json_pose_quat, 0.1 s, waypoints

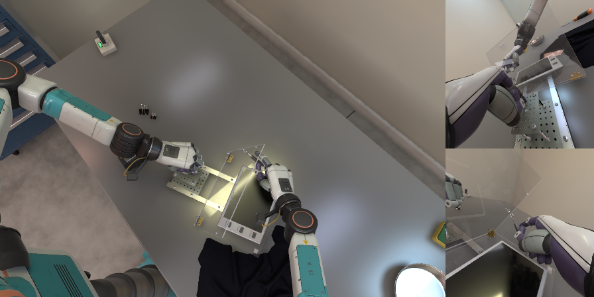R 550 -26 51, -10 57 -82, 70 63 34, 0, tips 33 78 94, 29 109 116, 5 29 74, -8 26 68, -19 29 65. L 410 99 70, 17 -30 -94, -66 67 -33, 0, tips 21 -44 80, 20 -40 114, 6 -36 87, -9 -31 78, -20 -32 71. Camera 362 -181 886, 18 32 -93, 76 -64 -8
{"right": {"position": [0.550, -0.026, 0.051], "rotation": [0.159, -0.348, -0.887, -0.257], "gripper": 0.000, "thumb": [0.033, 0.078, 0.094], "index": [0.029, 0.109, 0.116], "middle": [0.005, 0.029, 0.074], "ring": [-0.008, 0.026, 0.068], "little": [-0.019, 0.029, 0.065]}, "left": {"position": [0.410, 0.099, 0.070], "rotation": [0.022, -0.364, 0.915, -0.173], "gripper": 0.000, "thumb": [0.021, -0.044, 0.080], "index": [0.020, -0.040, 0.114], "middle": [0.006, -0.036, 0.087], "ring": [-0.009, -0.031, 0.078], "little": [-0.020, -0.032, 0.071]}}

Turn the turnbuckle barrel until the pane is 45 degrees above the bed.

{"right": {"position": [0.541, -0.025, 0.047], "rotation": [0.152, -0.349, -0.889, -0.254], "index": [0.029, 0.111, 0.116], "middle": [0.005, 0.029, 0.075], "ring": [-0.009, 0.026, 0.069], "little": [-0.019, 0.029, 0.064]}, "left": {"position": [0.409, 0.101, 0.061], "rotation": [0.020, -0.371, 0.912, -0.172], "thumb": [0.021, -0.046, 0.080], "index": [0.019, -0.041, 0.115], "middle": [0.007, -0.037, 0.087], "little": [-0.019, -0.032, 0.072]}}
